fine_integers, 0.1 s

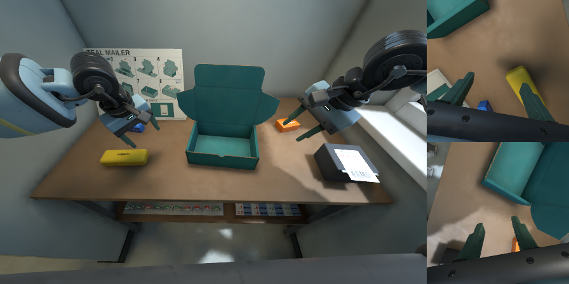R 494 -245 176, 25 26 -93, 80 49 35, 48. L 539 206 125, 19 -5 -98, -68 72 -17, 80. Base. Head -2 49. Camera 210 -3 455, 66 -3 -75, -4 -100 0
49369,-24470,17617,14414,26308,5359,4752,53875,20592,12495,-11152,27620,-1817,8017,0,0,0,-395,8489

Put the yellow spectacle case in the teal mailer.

51087,-26362,19994,18588,25424,6535,4452,53755,24867,13007,-15545,26866,-2168,8417,12,-3,0,-382,8487
